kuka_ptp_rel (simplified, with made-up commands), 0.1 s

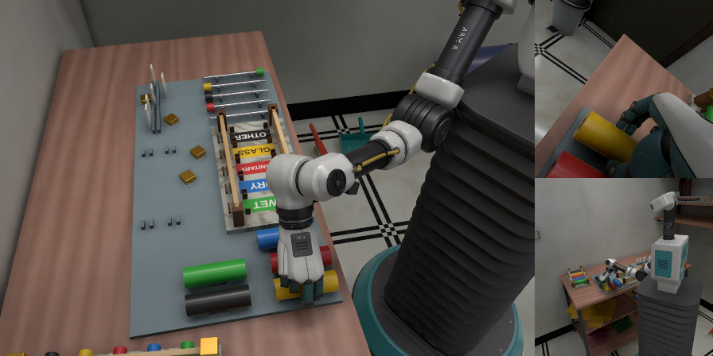R joints 33 -6 73 22 -87 -54, 560 -105 862, -4 -6 -100, 51 86 -7, 41, tips 15 19 125, 24 74 126, 6 75 126, -10 41 66, -22 39 60. Torso joints 408. Base. Camera 891 186 1621, -43 -53 -73, -76 64 -1

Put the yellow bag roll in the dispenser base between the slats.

PTP_REL {A1 0.01, A2 0.03, A3 -0.21, A4 0.04, A5 0.18, A6 -0.08}
GRIP(21.8)
SET_thumb({thumb_x -0.8, thumb_y 0.9, thumb_z 0.0})
SET_index({index_x 0.0, index_y -1.5, index_z 0.0})
SET_middle({middle_x 0.0, middle_y -1.3, middle_z 0.0})
